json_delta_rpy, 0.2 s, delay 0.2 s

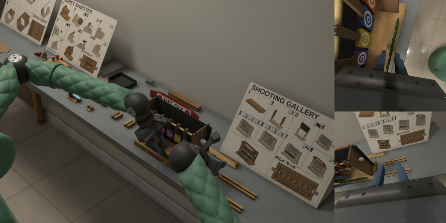R 692 -327 208, 82 -4 -57, -5 -100 0, 32. L 750 -53 65, 24 -38 -89, -96 4 -28, 24. Base. Camera -215 -821 1124, 64 50 -58, 64 -77 4

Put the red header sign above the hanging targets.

{"left": {"position": {"x": -18.3, "y": 22.9, "z": 34.9}}}
